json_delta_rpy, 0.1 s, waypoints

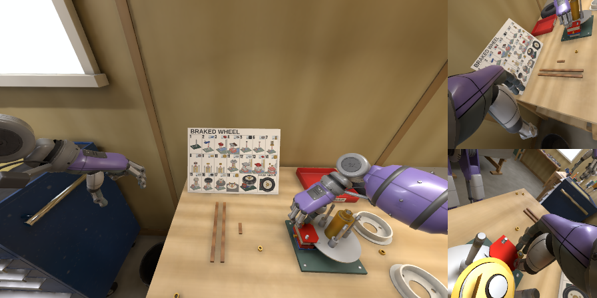R 443 -247 915, 1 1 -100, -24 97 1, 17, tips 15 31 124, 24 63 125, 7 63 125, -10 40 65. L 422 270 1067, 0 0 -100, -70 71 0, 75, tips 15 -2 125, 24 -92 126, 7 -92 126, -10 -40 66. Base. Head 1 33. Camera 160 2 1374, 84 2 -54, 2 -100 0

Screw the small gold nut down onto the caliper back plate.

{"right": {"position": {"x": -0.4, "y": 0.4, "z": -0.5}, "rotation": {"roll": -0.8, "pitch": 0.1, "yaw": 28.6}, "grip": 0.19, "thumb": {"thumb_x": -0.3, "thumb_y": -0.4, "thumb_z": -0.6}, "index": {"index_x": 0.4, "index_y": 0.1, "index_z": 0.0}, "middle": {"middle_x": 0.0, "middle_y": 0.1, "middle_z": 0.0}, "ring": {"ring_x": 0.0, "ring_y": -0.3, "ring_z": -0.8}}, "left": {"position": {"x": 0.0, "y": -0.2, "z": 0.5}, "rotation": {"roll": 0.3, "pitch": 0.3, "yaw": 0.8}, "grip": 0.77, "index": {"index_x": 0.0, "index_y": -0.2, "index_z": 0.0}, "middle": {"middle_x": 0.0, "middle_y": -0.2, "middle_z": 0.0}, "ring": {"ring_x": 0.0, "ring_y": -0.1, "ring_z": -0.6}}, "base": {"forward": -0.1, "left": 0.6, "turn_left": 0.0}, "head": {"pan": 0.1, "tilt": -0.1}}
